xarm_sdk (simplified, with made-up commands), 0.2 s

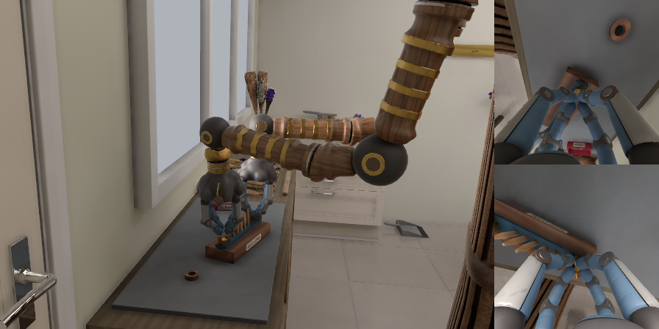R 609 -76 79, -1 19 -98, -36 -92 -17, 16, tips 0 -19 176, 11 0 172, 4 17 175, -17 -2 175. L 603 135 105, 0 -19 -98, 32 93 -18, 12, tips 0 17 177, 15 0 176, 0 -15 176, -15 0 176. Base. Camera 67 1138 568, 41 -88 -24, -90 -43 3
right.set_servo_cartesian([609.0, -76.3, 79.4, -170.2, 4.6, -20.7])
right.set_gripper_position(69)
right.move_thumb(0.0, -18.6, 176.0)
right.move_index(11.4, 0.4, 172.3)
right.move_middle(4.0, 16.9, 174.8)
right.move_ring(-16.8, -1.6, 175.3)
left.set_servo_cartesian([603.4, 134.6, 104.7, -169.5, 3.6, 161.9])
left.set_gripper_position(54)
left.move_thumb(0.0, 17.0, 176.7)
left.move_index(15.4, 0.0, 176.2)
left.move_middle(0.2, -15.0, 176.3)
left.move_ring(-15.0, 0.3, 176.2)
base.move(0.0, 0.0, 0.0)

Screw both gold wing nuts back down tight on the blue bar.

right.set_servo_cartesian([609.2, -76.2, 79.3, -170.1, 4.7, -20.8])
right.set_gripper_position(3)
right.move_thumb(0.0, -14.3, 174.0)
right.move_index(9.2, 0.3, 170.9)
right.move_middle(0.4, 9.3, 171.0)
right.move_ring(-8.5, -0.2, 170.6)
left.set_servo_cartesian([603.4, 134.5, 104.7, -168.9, 1.6, 171.9])
left.set_gripper_position(83)
left.move_thumb(0.0, 19.2, 178.6)
left.move_index(20.1, 0.0, 178.9)
left.move_middle(0.2, -19.9, 179.2)
left.move_ring(-19.7, 0.3, 179.0)
base.move(0.1, -0.1, 0.0)
